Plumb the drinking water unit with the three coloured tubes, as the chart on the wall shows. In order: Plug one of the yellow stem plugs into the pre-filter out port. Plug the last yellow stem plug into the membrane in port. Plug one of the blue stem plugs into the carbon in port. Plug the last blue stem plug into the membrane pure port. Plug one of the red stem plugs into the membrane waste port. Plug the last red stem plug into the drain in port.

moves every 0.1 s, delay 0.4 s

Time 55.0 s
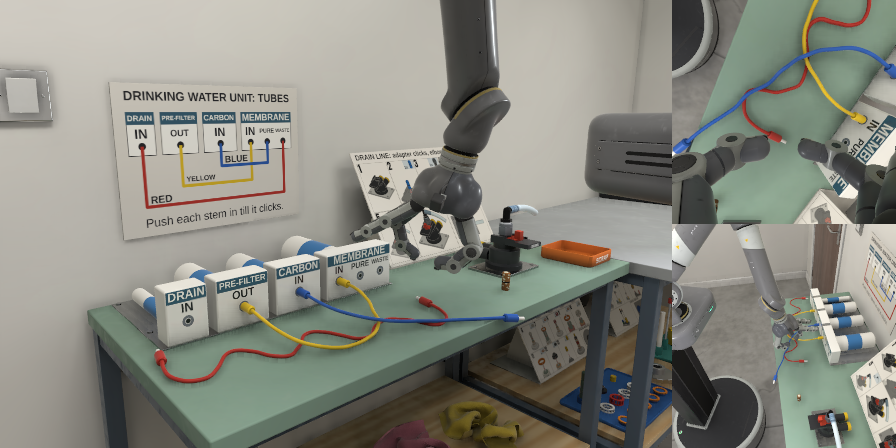C512 R542564467479596519415472545028t500474658i530625657m500524660r470623659e541414405

R541516497494524503500e511512536
R534517497494521503500e509515533
R527518497495517502500
R517516498497511501500
R508511499499505501500
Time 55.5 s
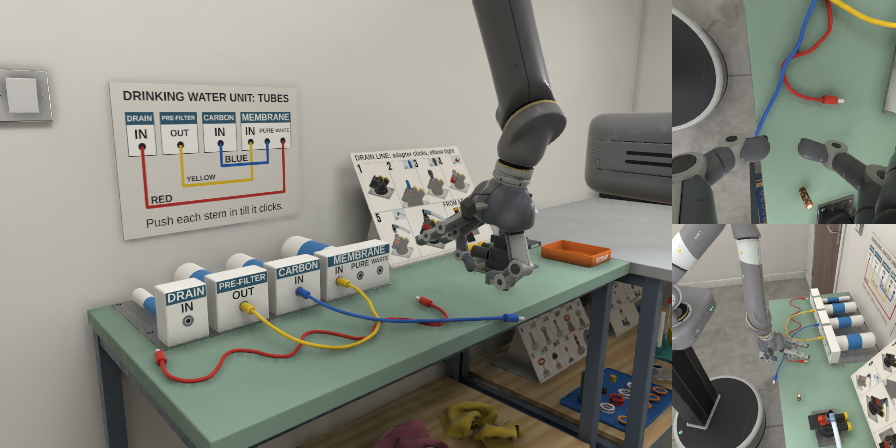C512 R566570465482597519451475583028t500474658i530625657m500524660r470623659e545416419

R503506499
hold
hold
R500503500503500501500
R499506500506501502500
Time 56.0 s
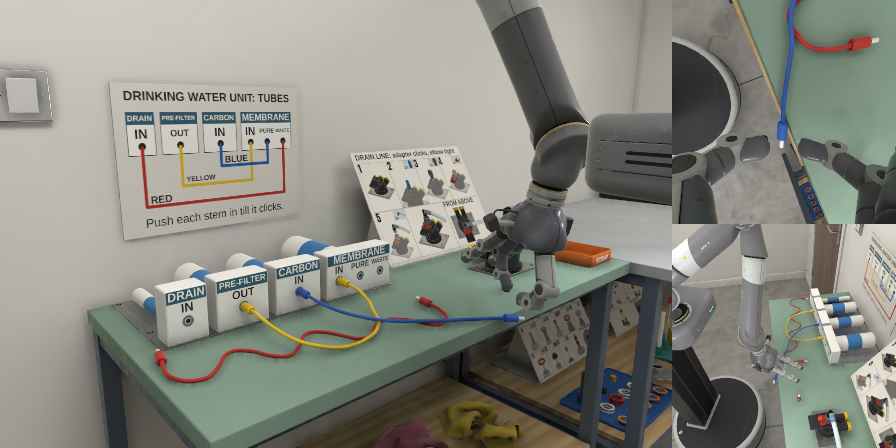C512 R579579464483597517476480595028t500474658i530625657m500524660r470623659e548424433

R498509500510502503500
R498512501513502504500
R499514502514502504500e479538500
R499514502514502504500
R498513502513502504500
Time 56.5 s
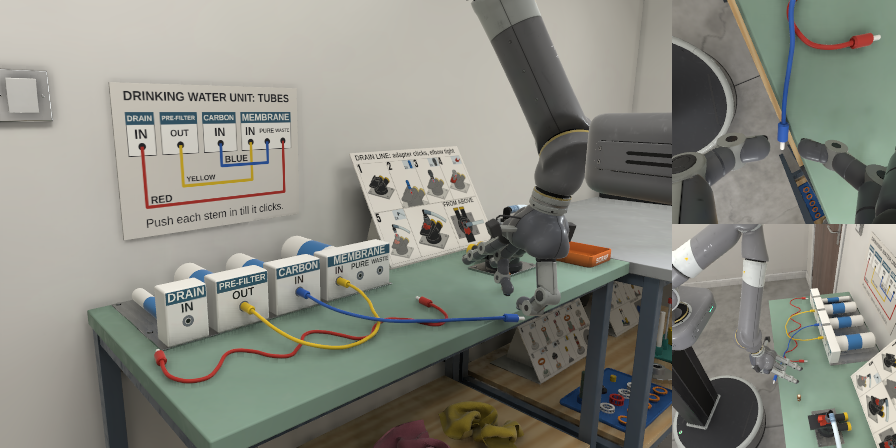C512 R579581464482596521477475594028t500474658i530625657m500524660r470623659e546428433

R499511503511502503500
R499508503507501502500
R499505502504501501500
R500503501502500501500
R500501500501500501500
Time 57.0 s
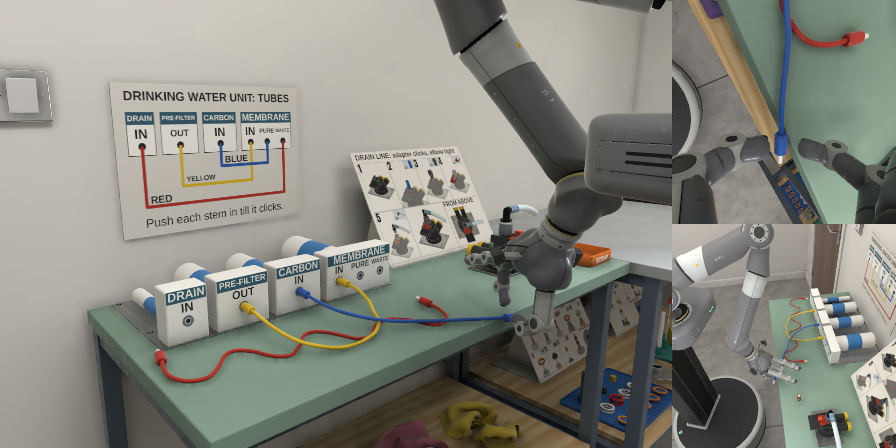C512 R577587466477587544484452586028t500474658i530625657m500525660r470623659e537446434

hold
hold
Rt500504500m500496500r500502498
Rt500505500m500495500
hold
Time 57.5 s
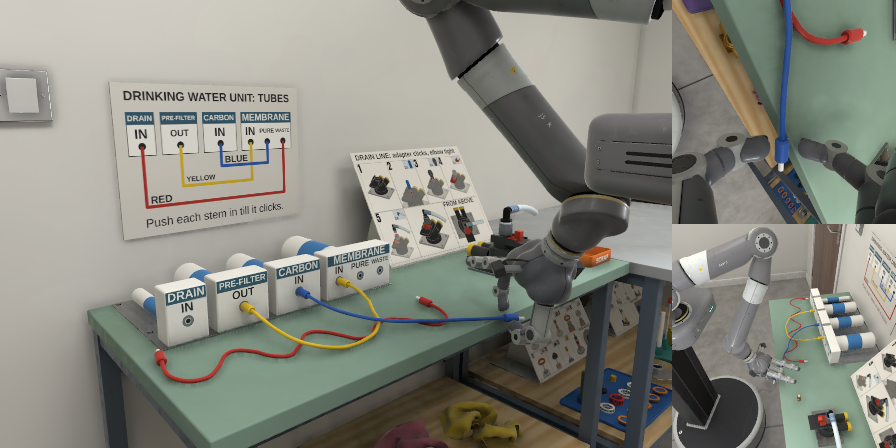C512 R577590467476583551486445582028t500474658i530625657m500525660r470623659e536453435

Rt500504500m500495500
Rm500495500
Rt500503500m500495500
Rt500503500m500495500
Rt500504500m500500501
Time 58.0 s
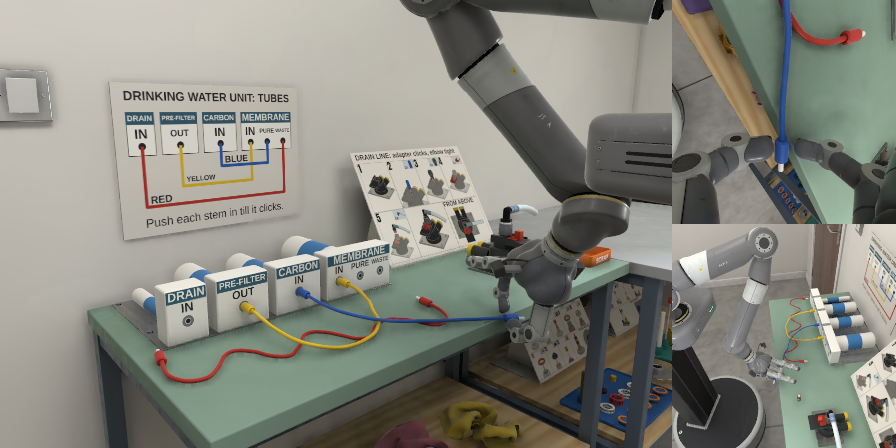C512 R577590467476583551486445582019t500478658i530625657m500520660r470622660e536453435

Rt500502498i500499501m500495497
Rt500509494i500496503m500484490r500499500
Rt500515490i500492506m500474482r500496504
Rt500516490i500492507m500473482r500493506
Rt500517490i500492506m500474484r500493505
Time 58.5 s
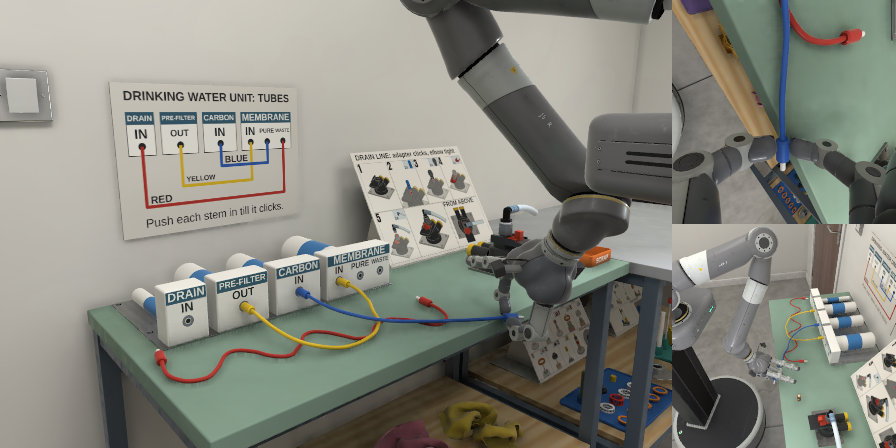C512 R577590467476583551486445582011t500481658i530625657m500516660r470622660e536453435

Ri500499500r500497502
Ri500507494r500509492
Ri500507495m500474483r500512490
Rr500512490
Ri500506494
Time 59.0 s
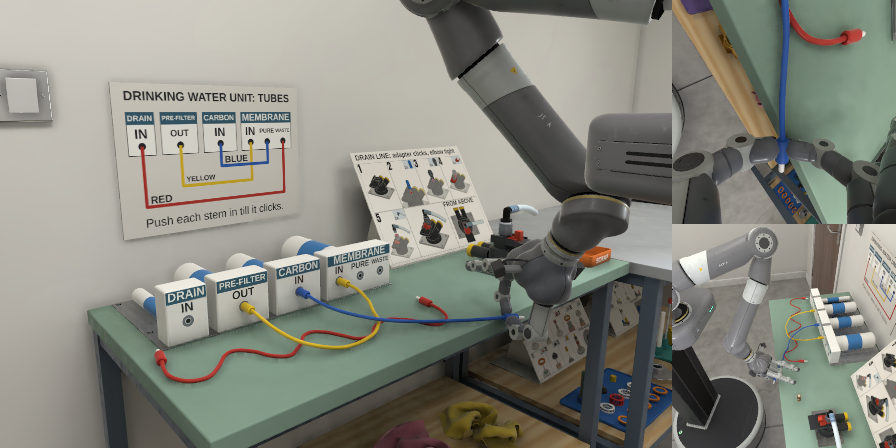C512 R577590467476583551486445582006t500483656i530615665m500512658r470613666e536453435

Ri500507494
hold
hold
hold
hold
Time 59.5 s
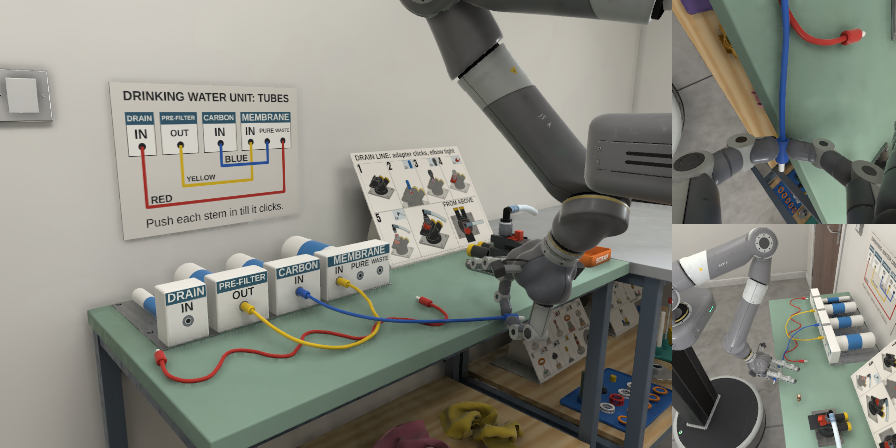C512 R577590467476583551486445582006t500483657i530621660m500512659r470626655e536453435

R500498500499500500500
R500496501497500499500
R499492502494499497500
R498489502491498495500e502469487
R495486502488497493500e507459486
R492483503486494492500e519450492
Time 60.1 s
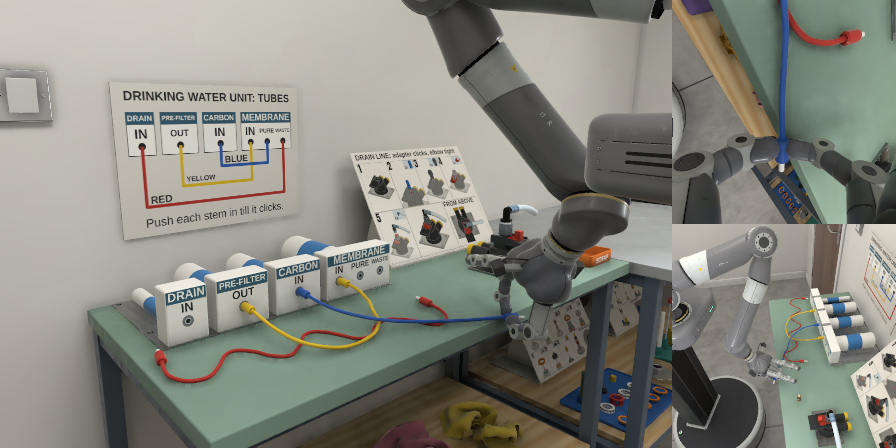C512 R577589467476583550486446583006t500483657i530626655m500512659r470627655e536452435

R491483504487491493500e524453497
R490484505489489494500e524462499
R488485506490487494500
R485487507492483496500
R482488508494479498500e514484501
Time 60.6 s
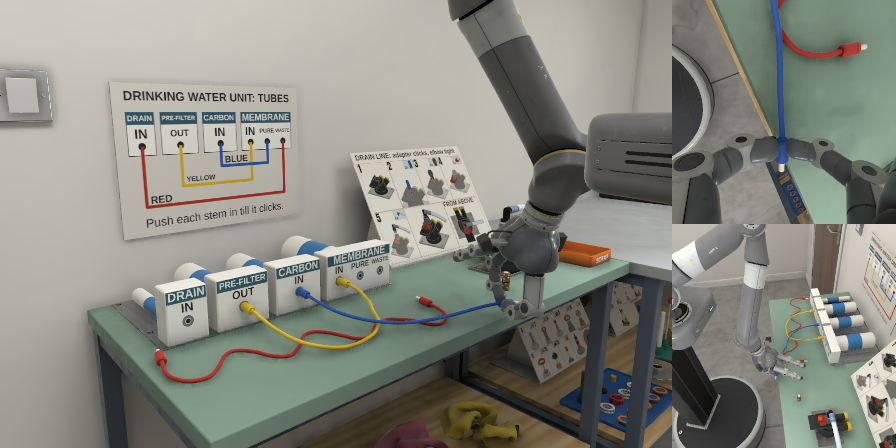C512 R574583468482593531475465590006t500483657i530626656m500512659r470626655e540434431

R479489508495477499500e505492497
R477491507497476501500e502496498
R477493507498475503500
R478494508499475504500
R478496508500475504500
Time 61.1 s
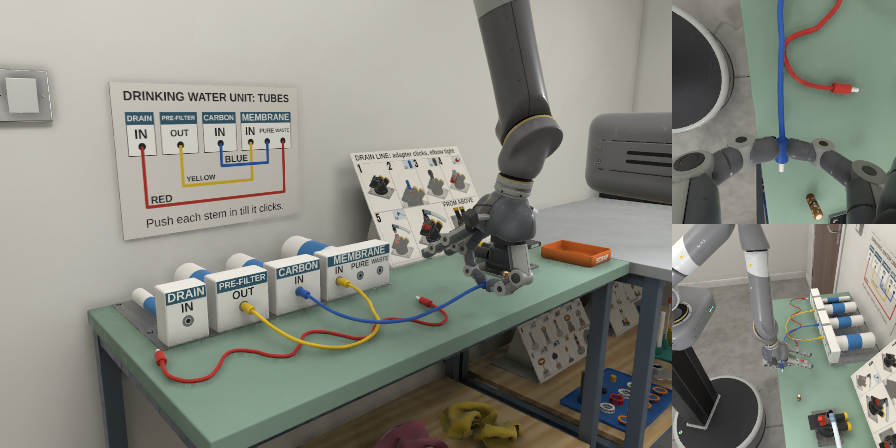C512 R566575471483598511444481581006t500483657i530626656m500512659r470626655e551418431

R477497507501475504500
R477498507501475505500
R477499507501475506500e497509506
R477500508502476506500
R477501508502476506500
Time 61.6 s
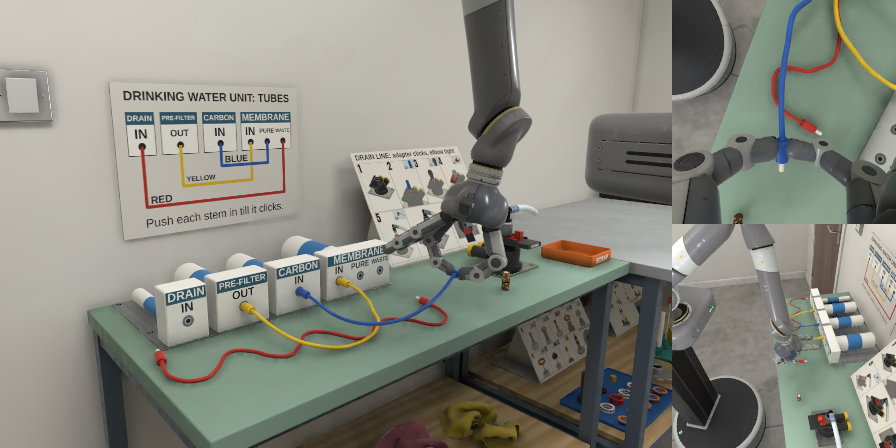C512 R553572475475597499414478545006t500483657i530626656m500512659r470626655e552418431

R478502507503476507500
R478503508503476508500
R477505509503477508500
R476506509504478508500
R476508511504479509500
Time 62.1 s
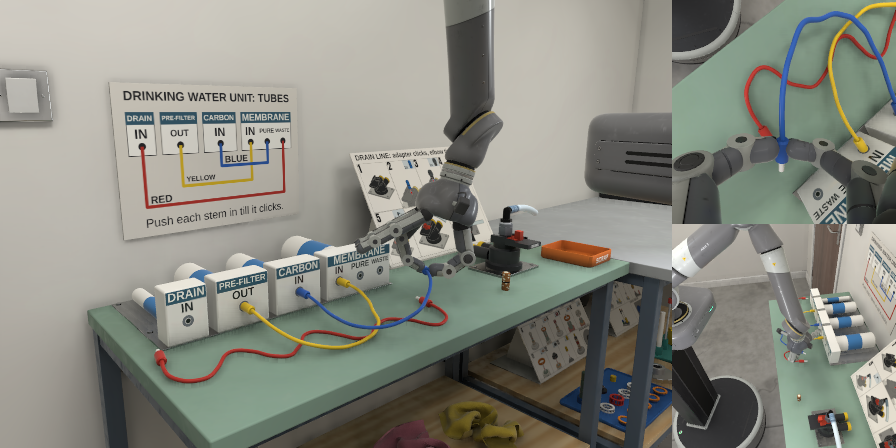C512 R540572479468594489405468499006t500483657i530626656m500512659r470626655e551423434

R477509512503481509500
R481510513502486508500
R484511512501491507500
R489509509500496505500
R494506506
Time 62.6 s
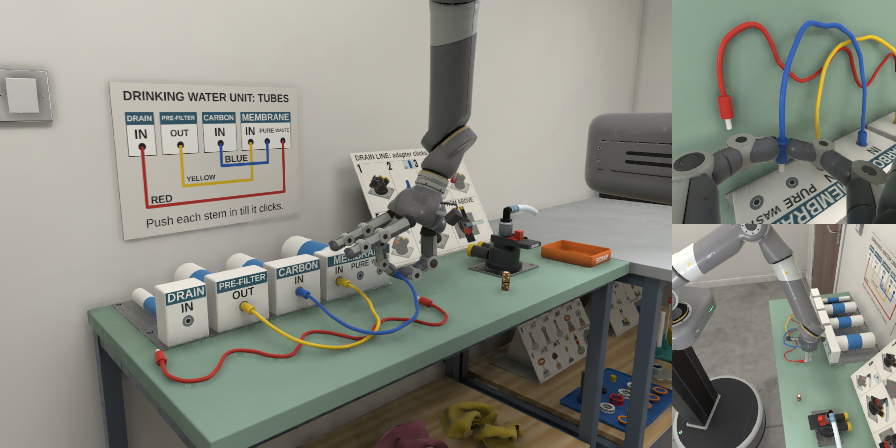C512 R527575484461590479421456458006t500483657i530626656m500512659r470626655e551431441

R498502504500500501500
hold
R500500500
hold
hold
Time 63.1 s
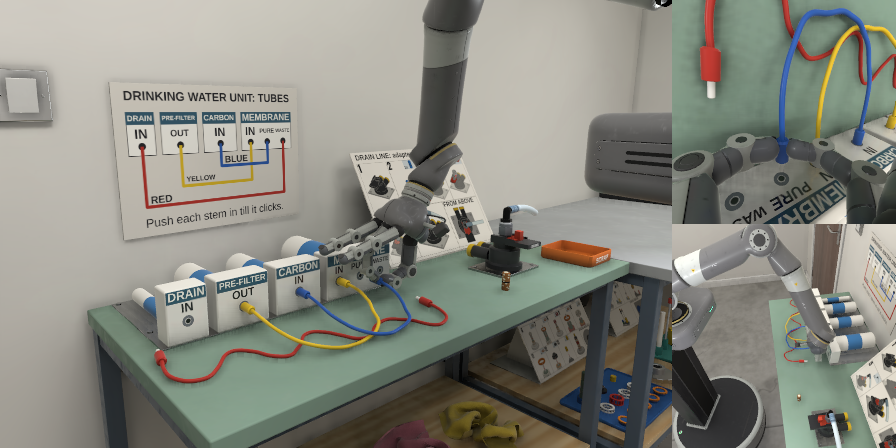C512 R520580489456586475431450448006t500483657i530626656m500512659r470626655e552440448

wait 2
R499500501499500500500
R497500503498500499500
R496500505
R496500505
R497500504
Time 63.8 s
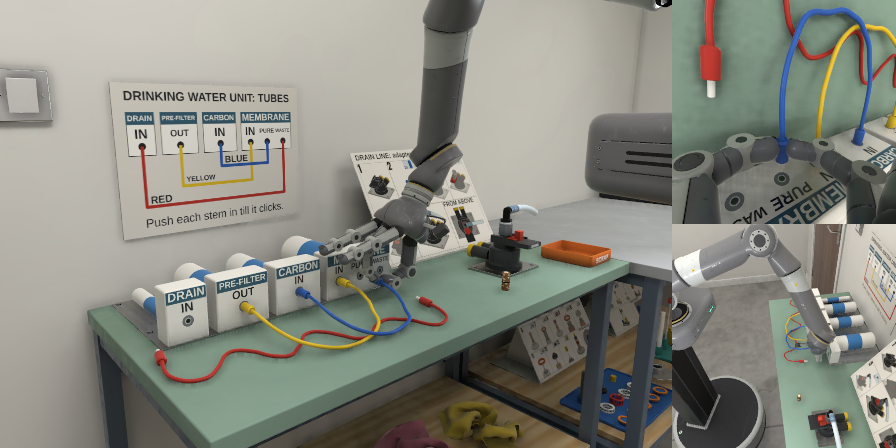C512 R520580489456586475431449448006t500483657i530626656m500512659r470626655e552440448

R497500504
R497500504
R497500504
R497500504
R496499505
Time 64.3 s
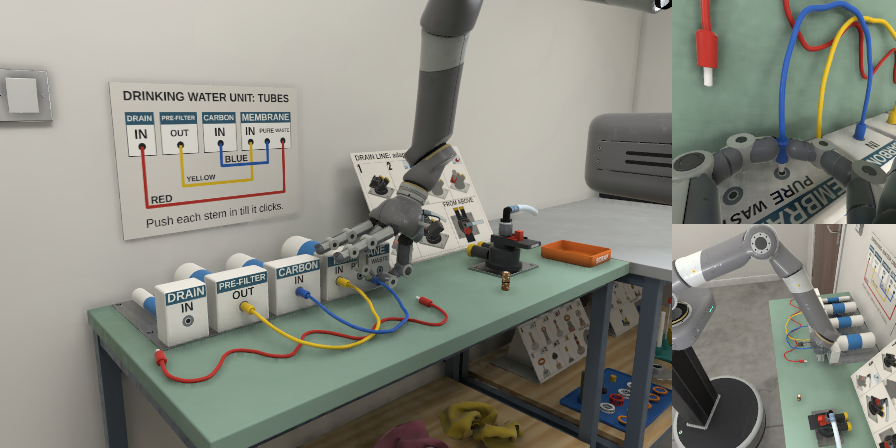C512 R518580491457586473431449449006t500483657i530626656m500512659r470626655e552442449

R496499506
R496499506
R496500506
R496500507
R495499508
